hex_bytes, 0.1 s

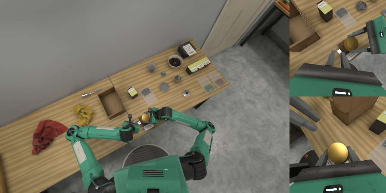R 1 1131 252, -67 74 2, 3 0 100, 61. L -76 1071 207, 15 85 51, 96 0 -28, 20. Base. Camera 1221, 0 94 35, 100 0 0

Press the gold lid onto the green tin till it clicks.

8047FF8158077AB806AB1800800800800800800D06800800800
